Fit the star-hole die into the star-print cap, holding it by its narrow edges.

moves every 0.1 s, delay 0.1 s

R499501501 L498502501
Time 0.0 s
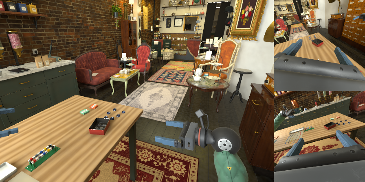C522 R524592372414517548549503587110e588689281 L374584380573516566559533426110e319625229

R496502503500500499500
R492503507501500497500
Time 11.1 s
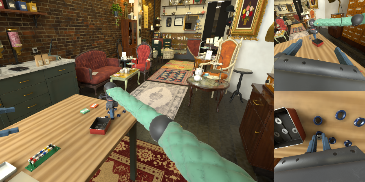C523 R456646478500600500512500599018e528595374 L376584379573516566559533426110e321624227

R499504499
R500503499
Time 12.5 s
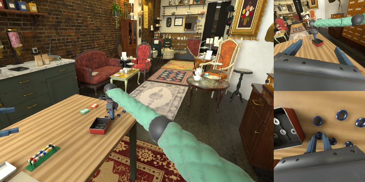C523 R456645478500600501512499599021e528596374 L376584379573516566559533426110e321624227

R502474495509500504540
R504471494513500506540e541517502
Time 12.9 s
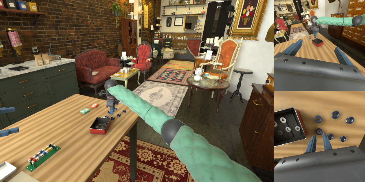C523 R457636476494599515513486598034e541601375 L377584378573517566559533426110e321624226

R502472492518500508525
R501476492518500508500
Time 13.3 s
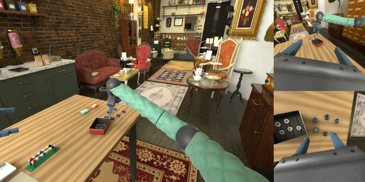C522 R457622474481588543516459590070e560610374 L375584379573516566559533426110e319624228

R501484493518500507500
R502487493517500507500
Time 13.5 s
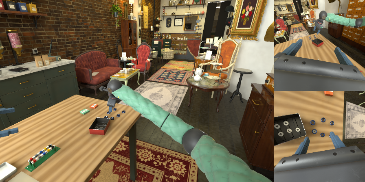C522 R458619472477581554519449584070e566613372 L375584379573516566559533426110e320624228

R502489493515500507500
R502492494512500505500e519515491
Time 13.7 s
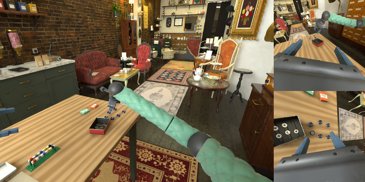C522 R458617471473573563522441578070e572616370 L375584379573516566559533426110e320624228

R501494495508500503500
hold
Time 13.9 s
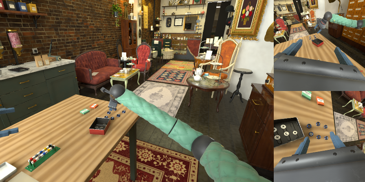C522 R459615470472569567523437574070e573617370 L375584379573516566559533426110e320624228

hold
hold
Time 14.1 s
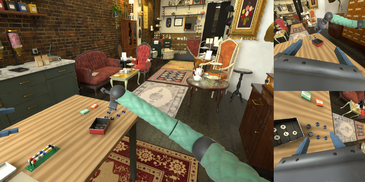C522 R458615470471567568523436573070e573619369 L375584379573516566559533426110e319624228

hold
hold
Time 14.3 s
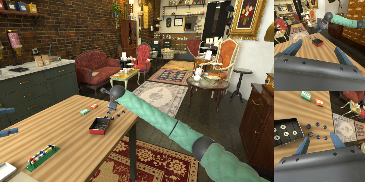C522 R458615470471568568523436573070e573618369 L375584379573516566559533426110e320624228

hold
R500500500
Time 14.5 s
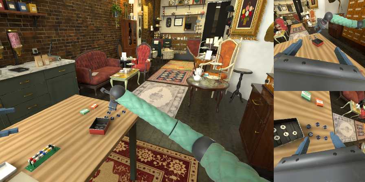C522 R459615470471568568523436573070e573618369 L375584379573516566559533426110e320624228

hold
hold
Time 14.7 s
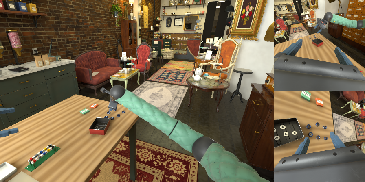C522 R459615470471568568523436573070e573618369 L375584379573516566559533426110e320624228

hold
hold
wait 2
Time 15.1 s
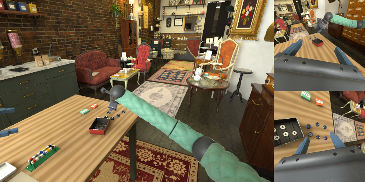C522 R459615471471568568523436573070e573618369 L375584379573516566559533426110e320624228

R499501499
hold
hold
